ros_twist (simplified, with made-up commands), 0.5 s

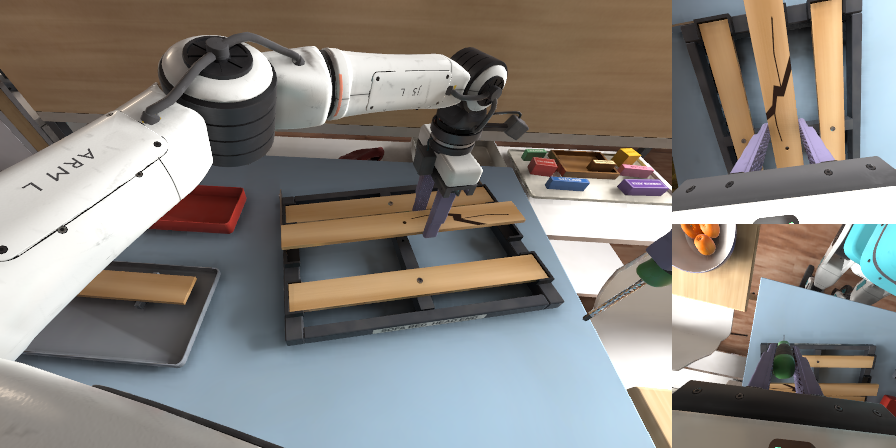R 380 -241 288, 0 0 -100, -28 96 0, 29. L 557 -39 85, 0 0 -100, -92 -40 0, 52. Base. Head 16 48. Camera 146 21 498, 64 18 -75, 27 -96 0

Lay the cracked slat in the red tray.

right_twist: {linear: {x: 0.000, y: 0.000, z: 0.000}, angular: {x: 0.00, y: 0.00, z: 0.00}}
right_gripper: {position: 0.000}
left_twist: {linear: {x: -0.023, y: 0.242, z: 0.029}, angular: {x: 0.00, y: 0.00, z: -0.10}}
left_gripper: {position: 0.042}
cmd_vel: {linear: {x: 0.000, y: 0.000}, angular: {z: 0.000}}
head: {pan: 0.00, tilt: 0.00}
